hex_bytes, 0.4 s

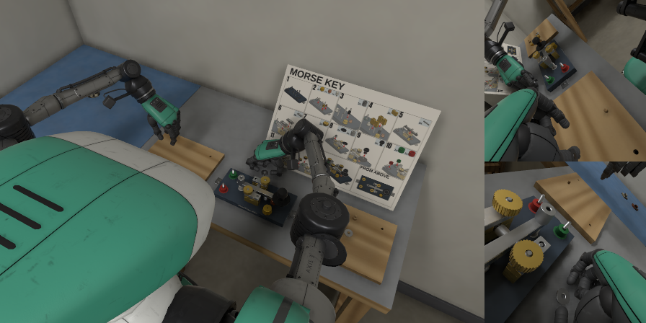R 76 850 668, 0 100 0, -96 0 29, 19, tips 17 23 106, 17 71 108, 6 43 74, -10 40 66, -21 39 60. L -223 756 721, -1 100 0, -87 0 50, 15, tips 15 -25 124, 15 -68 126, 6 -43 74, -10 -40 66, -21 -39 59. Base. Camera 849, 0 77 64, 100 -1 0

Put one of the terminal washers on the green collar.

7FC804829800800800CCE800800800800800800800800800800800800800800800800800800800800800D7A800800800800800800800800800800800800800800800800800800
